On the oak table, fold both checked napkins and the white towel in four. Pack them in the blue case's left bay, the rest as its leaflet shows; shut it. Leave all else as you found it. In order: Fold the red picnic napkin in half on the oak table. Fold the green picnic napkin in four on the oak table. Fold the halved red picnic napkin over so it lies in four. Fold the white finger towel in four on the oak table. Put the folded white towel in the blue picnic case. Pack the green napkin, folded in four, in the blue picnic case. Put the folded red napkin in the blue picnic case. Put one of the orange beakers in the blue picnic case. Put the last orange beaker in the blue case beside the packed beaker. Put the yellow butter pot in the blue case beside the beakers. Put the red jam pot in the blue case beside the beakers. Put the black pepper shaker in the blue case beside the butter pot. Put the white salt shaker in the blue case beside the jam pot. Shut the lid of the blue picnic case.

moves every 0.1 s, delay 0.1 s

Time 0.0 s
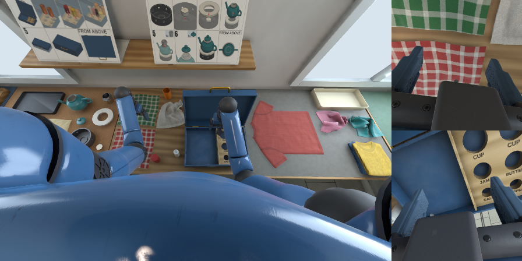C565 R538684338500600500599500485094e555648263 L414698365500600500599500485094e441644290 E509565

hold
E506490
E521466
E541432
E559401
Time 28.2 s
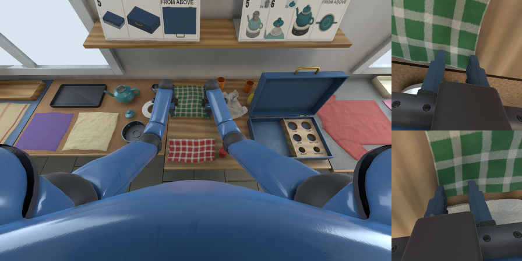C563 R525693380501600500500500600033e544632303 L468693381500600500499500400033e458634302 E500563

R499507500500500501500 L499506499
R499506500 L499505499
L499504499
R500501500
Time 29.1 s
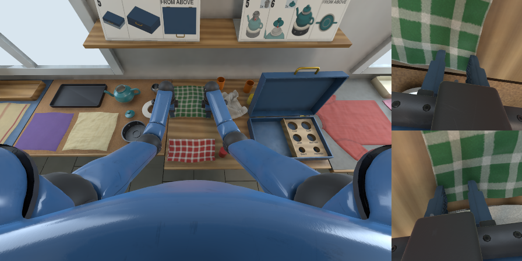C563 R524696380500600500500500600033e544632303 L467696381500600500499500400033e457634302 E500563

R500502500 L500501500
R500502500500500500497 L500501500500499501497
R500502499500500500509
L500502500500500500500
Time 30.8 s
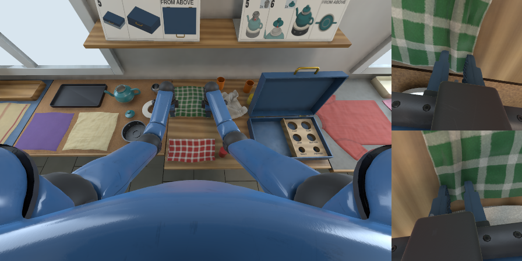C563 R524696381500600500500500600020e544632304 L467696381499600500500500400019e458634303 E500563

R500503500500500500495 L500502501500500500496
hold
R500504500500500500496 L500503500500500500496
hold
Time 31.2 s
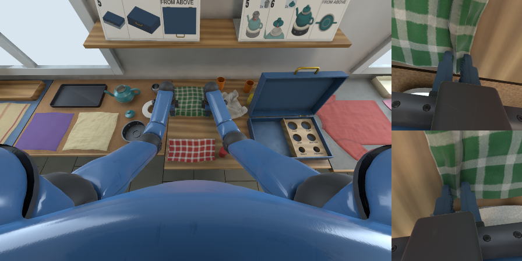C563 R524696381500600500500500600012e544632304 L467696381499600500500500400011e458634303 E500563

R500503500500500500496 L499502500500500500496
hold
R500504500 L500503500
L500503500
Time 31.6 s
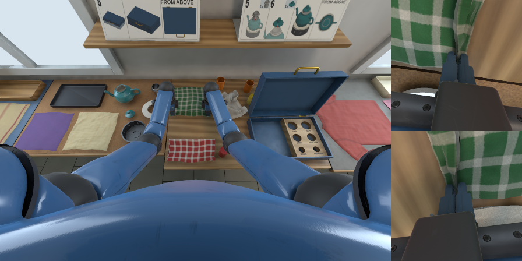C563 R524696381500600501500499600006e544632304 L467696381499600500500500400005e458634302 E500563

R500504500500500500495 L500503500500500500495
hold
hold
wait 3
R501499497 L500498498
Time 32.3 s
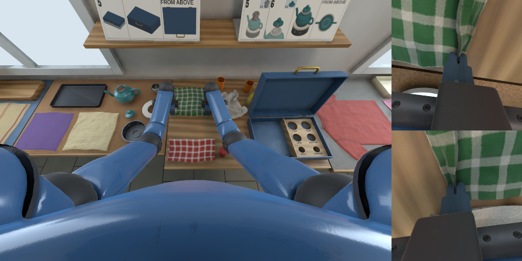C563 R524696381500600501500499600002e544632304 L467696381499600500500500400002e458634302 E500563

R502494495 L500493495
R502487493499500500500 L500486492
R501482489 L500482489499501499500
R501482485 L500482486
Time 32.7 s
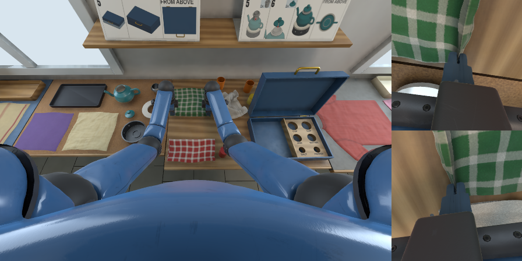C563 R525690377500600500500500600002e545634300 L467690377500600500499500400002e457636298 E500563

R501485484 L499485484
R501487483 L499487482
R500488481 L500488481
R500489480 L500488480
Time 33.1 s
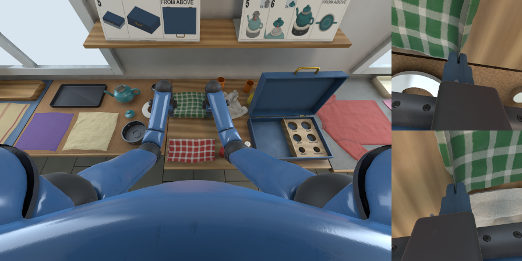C563 R525685370500600500500500600002e546639293 L467685370501600499499499400002e457640292 E500563

R501489479 L499489479
R501490478 L499491478
R500492477 L499492478
R500493478 L499492478
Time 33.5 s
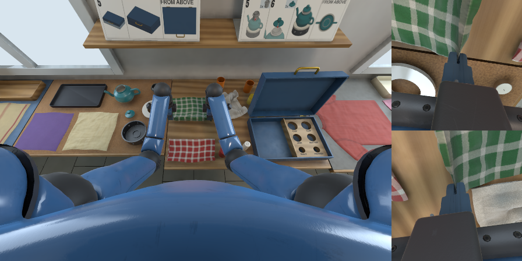C563 R525680359500600500500500600002e547643286 L467680359501600500499500400002e456644285 E500563

R501494479 L500495481
R501495481 L500498489
R500498488500499500500
R500500496 L499501500501500500500
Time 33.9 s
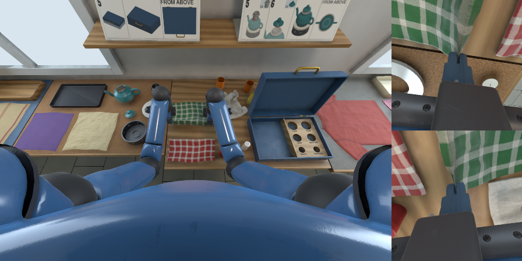C563 R525679353499600500500500600002e548645281 L467679355501600499499499400002e456646281 E500563

hold
hold
hold
R501500499502501500500 L500499498502500501500
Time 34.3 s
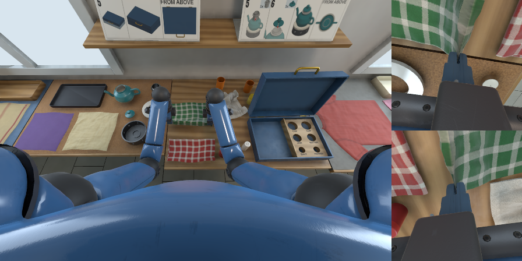C563 R525679352499600500499500600002e548645280 L467679355501600500499500400002e456646280 E500563

R501499497504501500500 L500498495504499501500
R501498494507500499500 L500497490507499501500
R500498492509500499500 L500497487509500501500
R500498489510500499500 L500497485509500501500
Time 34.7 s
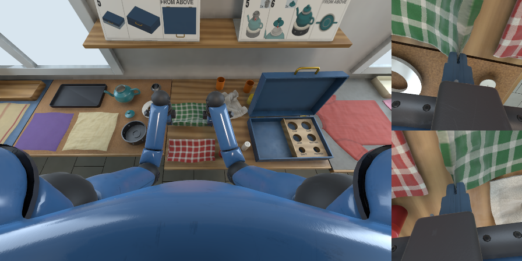C563 R525678350500600509500491600002e549648274 L467678351500600510500510400002e455649272 E500563

R500498488509500500500 L500497484509500500500
R500498487507501500500 L500497483507500500500
R500498485506501500500 L500497483506500500500
R500498483505500500500 L500497482505500500500
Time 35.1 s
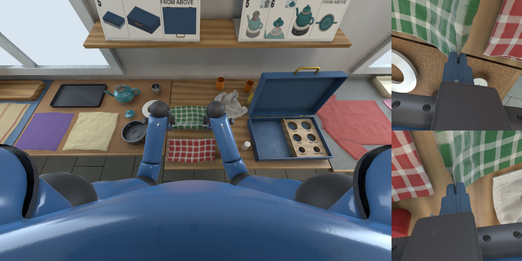C563 R525677344500598521501479598002e552651263 L467677344500598521500521402002e453651260 E500563

R500497481505500500500 L500497480505500500500
R500496478505500500500 L500496479505500500500
R500496477505500500500 L500497479505500500500
R500497481504500500500 L500498482504500500500
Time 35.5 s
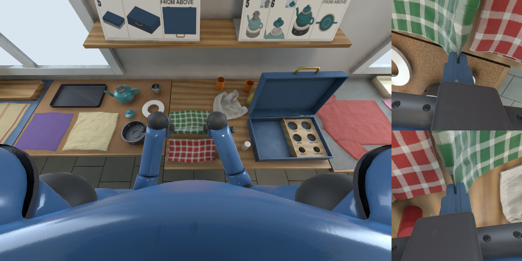C563 R525676335500596529501471596002e556652253 L468676335500596528500528404002e451652248 E500563

R500498486503500500500 L500498487
R500499493 L500499494501500500500
R500500498
hold
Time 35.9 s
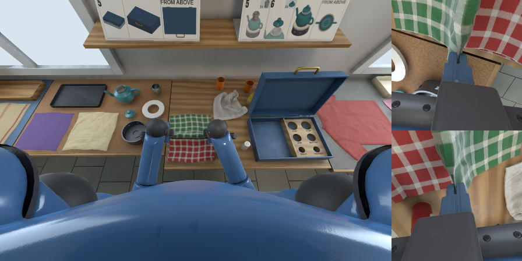C563 R525675331500595531501469595002e558652248 L467675332500595531500531405002e450652243 E500563

hold
hold
R500500504499500499500 L500500503
R500500510 L500500508499500501500
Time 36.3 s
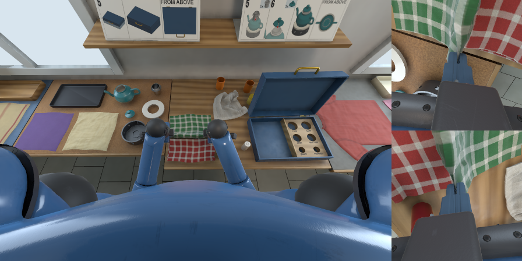C563 R525675332500595531501469595002e558652249 L467675332500595531500531405002e450652244 E500563

R500500516498500500500 L499500513498500500500
R500501519497499500500 L499501517497500500500
R500501521497499500500 L500501519497500500500
R499501520497500500500 L500501519498500500500
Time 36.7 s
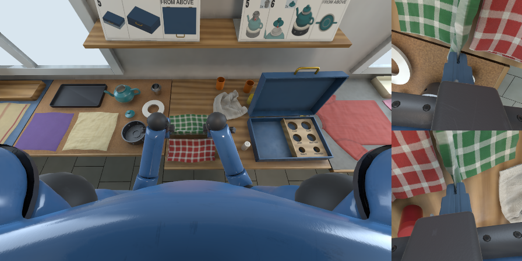C563 R525676340500596527500473596002e554652257 L467676339500596527500527404002e452652252 E500563

R499502520498500500500 L500501518498500500500
R500502519498500500500 L500502517497500500500
R500502519496500500500 L500502518496500500500
R500503519495500500500 L500503519495500500500
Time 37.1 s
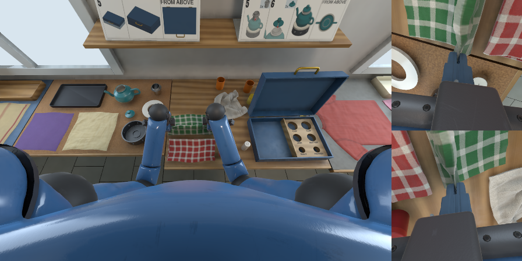C563 R525677349500598522500478598002e551650267 L467677347500598522500522402002e454651262 E500563

R500505520494500500500 L499505520494500500500
R500507520493500500500 L499507520493500500500
R500508519492500500500 L500509518493500500500
R500510517492500500500 L500509517493500500500
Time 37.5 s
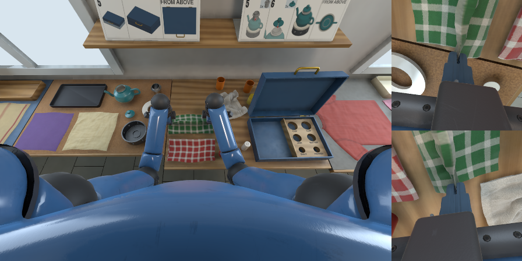C563 R525680358500600510500490600002e548646278 L467680356500599510500510401002e455648274 E500563

R501510515492500500500 L500510516492500500500
R500511514491500500500 L500510514490500500500
R500512513490500500500 L500512513489500500500
R500512512489500500500 L500512512489500500500
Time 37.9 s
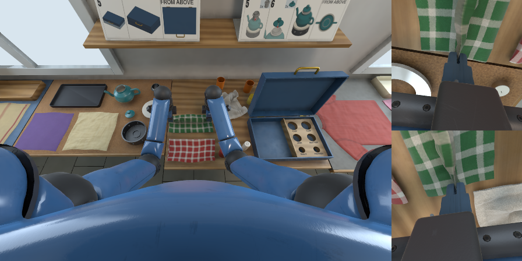C563 R525686364500600495500505600002e546641290 L467686363500600495500495400002e456643287 E500563

R500511510488500500500 L500511509489500500500
R500509507488500500500 L500509507489500500500
R500507505489500500500 L500507506489500500500
R500506504489500500500 L500506505489500500500
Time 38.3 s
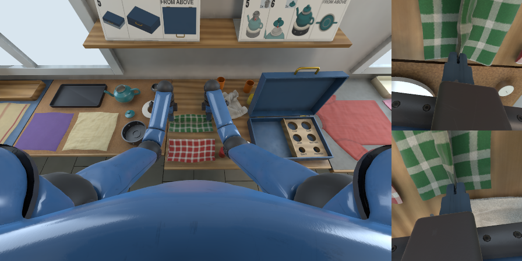C563 R525689367500598479500521598002e544633302 L467689366500598479500479402002e457636298 E500563

R500505504489500500500 L500505503489500500500
R500504503489500500500 L500504503489500500500
R500502502491500500500 L500502502491500500500
R501501500494500500500 L500501501494500500500
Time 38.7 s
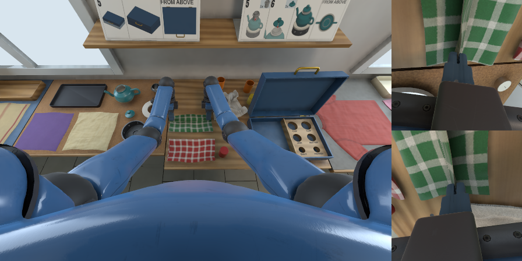C563 R524691368500593463500537593002e543622313 L467691367500593464500464407002e458628309 E500563

R501500499497500500500 L500500499497500501500
hold
L500499499500500500500
hold
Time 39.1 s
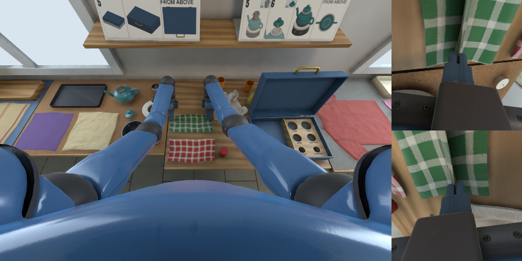C563 R525691368500592461500539592002e542619316 L467691367499592461500461408002e458626311 E500563

hold
hold
R500500500500500500512 L500500500499500500512
R500499500500500500540 L500499500499500500540
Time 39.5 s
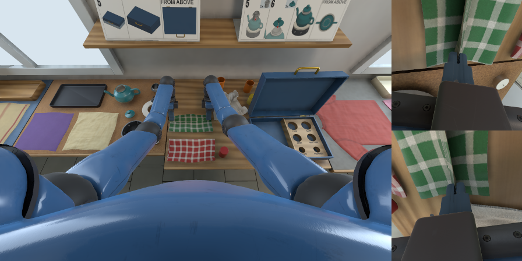C563 R525692368500592461500539592002e543619315 L467691367500592461500461408002e458625311 E500563

R500497501501501500500 L500497501501500500500
R500495502502501500539 L500495502503500500540
R500492504506500500500 L500493504506500500534
R500490506509500500500 L500490506509500500500
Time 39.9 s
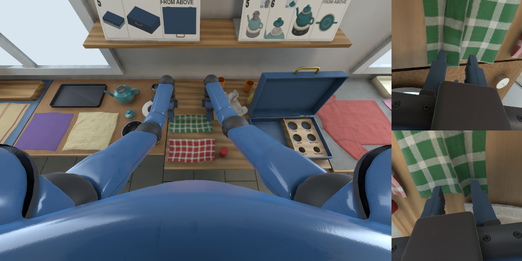C563 R525689370500594467500533594050e543622313 L467689369500594467500467406042e458627309 E500563

R500489505511500500500 L501489506511500500500
R500489505512500500500 L501488506512500500500
R500489505512500500500 L500489506512500500500
R500489506511500500500 L500489506511500500500
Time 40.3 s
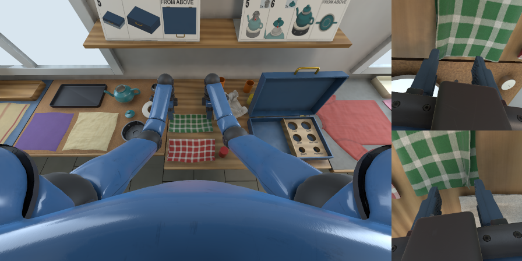C563 R525684373500599484501516599050e544630305 L467684372500599484500484401050e458633303 E500563

R500490505509500500500 L500491505509500500500
R499493503507500500500 L500493503507500500500
hold
R500499500 L500499500
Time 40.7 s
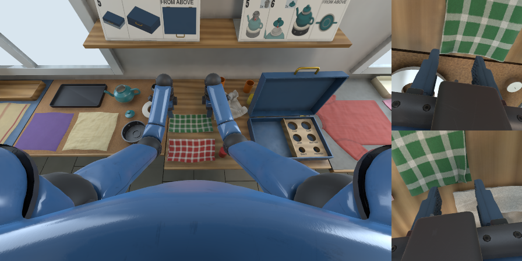C563 R524682374500600493501507600050e545633301 L467681373500600493500493400050e457636299 E500563

hold
hold
R500503501501500500500
R500506501502500499500
